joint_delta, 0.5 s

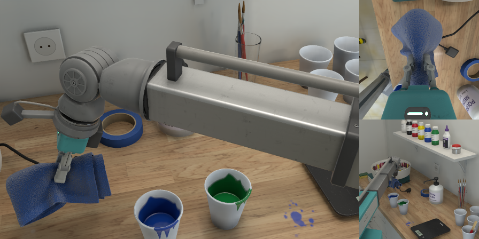R joints -98 225 221 14 -71 141, -129 973 1072, -27 28 -92, 71 70 1, 16. Torso joints 752. Camera -428 548 1584, 64 41 -65, 53 -85 -1

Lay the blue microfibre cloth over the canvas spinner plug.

R518508508469510583492
